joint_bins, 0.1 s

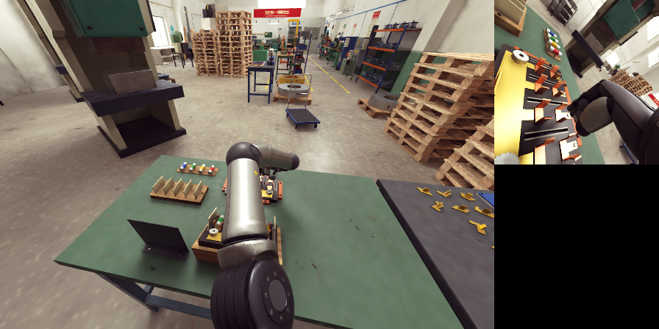R joints 133 66 -89 75 113 -74 -114, 105 -706 914, 23 -10 -97, 74 -63 24, 0, tips 18 37 67, 15 40 105, 5 36 63, -8 34 56. Torso joints 772. Base. Head -80 38. Camera 64 -89 1458, 14 -77 -62, -98 -17 0

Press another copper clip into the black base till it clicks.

128 128 131 134 129 129 121 0 128 128 128 128 128 128 128 128 128 128 128 128 128 128 128 128 128 128
